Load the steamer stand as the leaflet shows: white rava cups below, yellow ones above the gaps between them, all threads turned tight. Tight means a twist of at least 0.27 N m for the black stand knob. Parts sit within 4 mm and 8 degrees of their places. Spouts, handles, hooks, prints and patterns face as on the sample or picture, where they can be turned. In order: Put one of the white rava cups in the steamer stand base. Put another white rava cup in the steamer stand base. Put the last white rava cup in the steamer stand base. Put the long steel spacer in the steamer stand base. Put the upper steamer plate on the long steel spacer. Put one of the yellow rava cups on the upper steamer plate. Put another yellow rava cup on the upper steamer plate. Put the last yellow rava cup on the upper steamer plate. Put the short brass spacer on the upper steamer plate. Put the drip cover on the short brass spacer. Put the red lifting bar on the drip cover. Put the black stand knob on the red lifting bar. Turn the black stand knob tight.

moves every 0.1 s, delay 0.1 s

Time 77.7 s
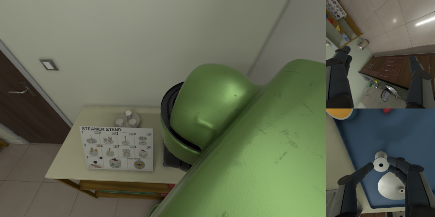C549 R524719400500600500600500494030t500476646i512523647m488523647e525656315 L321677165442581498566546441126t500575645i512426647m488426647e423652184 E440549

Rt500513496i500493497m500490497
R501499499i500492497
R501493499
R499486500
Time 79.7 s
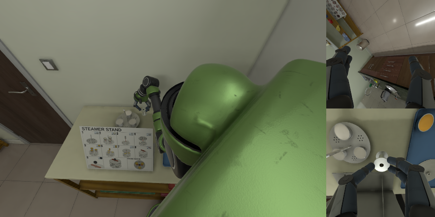C549 R460683409501600500600499504028t500478645i512522646m488523647e502647331 L322677165442581498566546441126t500575645i512426647m488426647e424652184 E440549

R433473509
R437477508501497501500
R446483507
R458490505
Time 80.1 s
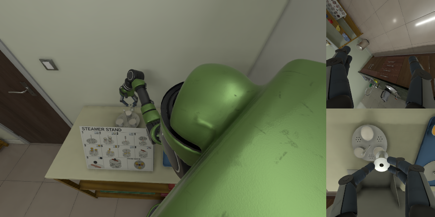C549 R441676412500600500600500507027t500478645i512522646m488523647e494641337 L322677165442581498566546441126t500575645i512426647m488426647e424652184 E440549

R472498503500499500500
R484505502
hold
hold
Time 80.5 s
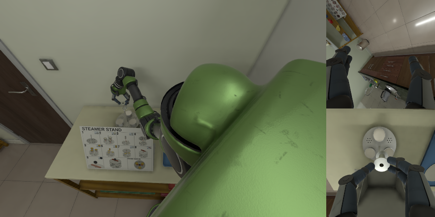C549 R430675413501600500600499509027t500478645i512522646m488523647e488636340 L322677165442581498566546441126t500575645i512426647m488426647e424652184 E440549

hold
hold
hold
R500502499499500503500
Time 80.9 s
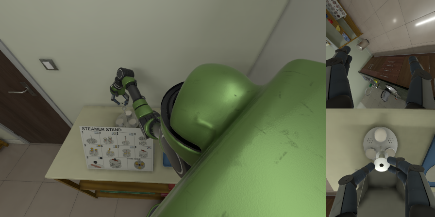C549 R429676413500600500600500509027t500478645i512522646m488523647e488636340 L322677165442581498566546441126t500575645i512426647m488426647e424652184 E440549

R500505500497500505500
R500507500497500505500
R500507500
R500505499
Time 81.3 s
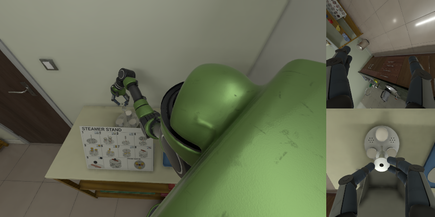C549 R429678414496600497600504509027t500478645i512522646m488523647e489636341 L322677165442581498566546441126t500575645i512426647m488426647e424652184 E440549

hold
R501501499
R501500499
hold
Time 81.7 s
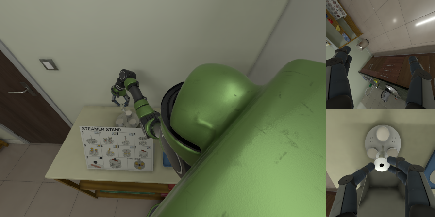C549 R429679413496600497599505509027t500478645i512522646m488523647e489636341 L322677164442581498566546441126t500575645i512426647m488426647e424652184 E440549

hold
R501507499t500511497i500493498m500489497
R501516499
R501526499
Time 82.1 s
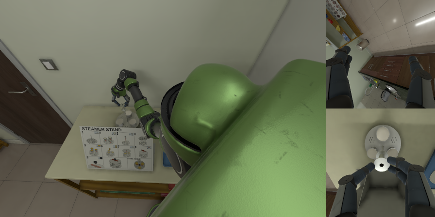C549 R429680414496600497599505509027t500478645i512522646m488523647e489636341 L322677165442581498566546441126t500575645i512426647m488426647e424652184 E440549

R501533499
R501537499
R501539499
R501540499
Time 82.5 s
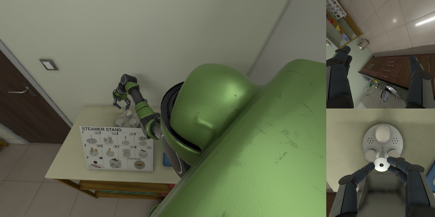C549 R429691414496600497599505509027t500478646i512522646m488523647e489636340 L322677165442581498566546441126t500575645i512426647m488426647e424652184 E440549

R501540499
R501540499
R501539499
R501534499
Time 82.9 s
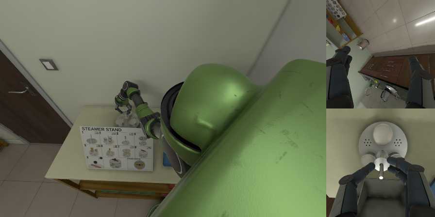C549 R429704414496600497599505509027t500479645i512522646m488523647e489635342 L322677165442581498566546441126t500575645i512426647m488426647e424652184 E440549

R501529499
R501521499
R501514499
hold
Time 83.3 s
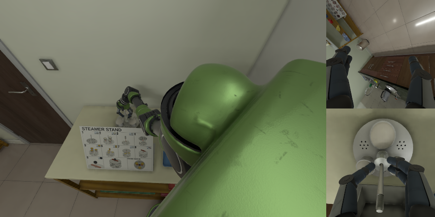C549 R429713414496600497599505509027t500479645i512522646m488523647e487633344 L322677165442581498566546441126t500575645i512426647m488426647e424652184 E440549

hold
hold
hold
hold
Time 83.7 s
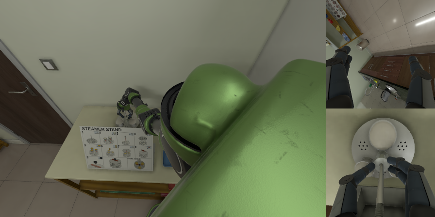C549 R429714414495600497599505509027t500479645i512522646m488523647e487632344 L322677165442581498566546441126t500575645i512426647m488426647e424652184 E440549

R501501499t500505498i500496499m500494498
R501501499500499500500t500500501i500499500m500499500
Rt500499500i500502500m500501500
Rt500498500i500503500m500503500
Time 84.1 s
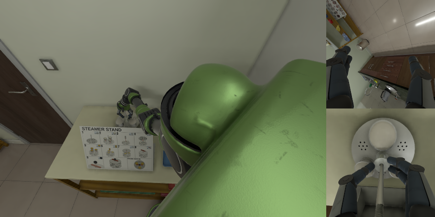C549 R429714414495600497599505509029t500477646i512523646m488524647e487632344 L322677165442581498566546441126t500575645i512426647m488426647e424652184 E440549

Rt500497500i500504500m500504500
Rt500493500i500505500m500505500
Ri500503500m500502500
Ri500501500
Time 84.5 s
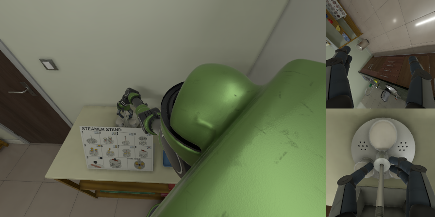C549 R429715414495600497599505510039t500472646i512528646m488529647e487632344 L322677165442581498566546441126t500575645i512426647m488426647e424652184 E440549

hold
hold
R501498498
hold
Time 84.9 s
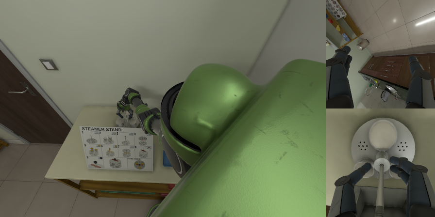C549 R429715414495600497599505510042t500470646i512528646m488529647e487632344 L322677165442581498566546441126t500575645i512426647m488426647e424652184 E440549

hold
hold
hold
R501491498
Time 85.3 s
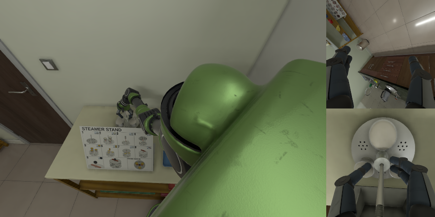C549 R429714413495600497599505510042t500470646i512528646m488529647e487632344 L322677165442581498566546441126t500575645i512426647m488426647e424652184 E440549

R501482498
R502467499
R504455499
R509442500500501500500
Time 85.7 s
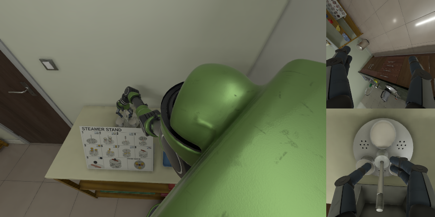C549 R429708413495600497599505510042t500470646i512528646m488529647e489635341 L322677165442581498566546441126t500575645i512426647m488426647e424652184 E440549

R516436499500502500500
R528436499500504500500
R541443499500507499500
R555458500499510499500
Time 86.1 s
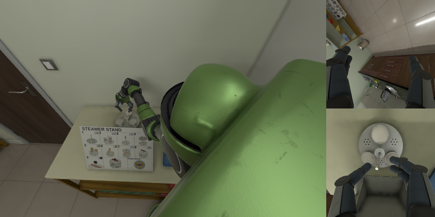C549 R434690414495600498600505507042t500470646i512528646m488529647e493640338 L322677165442581498566546441126t500575645i512426647m488426647e424652184 E440549

R565474500499512499500
R571492500499513499500
R573504500500513499500
R573513501500514499500
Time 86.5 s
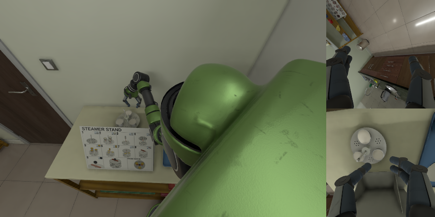C549 R453682414495600498600504495042t500470646i512528646m488529647e503645334 L322677165442581498566546441126t500575645i512426647m488426647e424652184 E440549

R573517501500515499500
R573518500500516499500
R573518500500517499500
R573518500500517499500
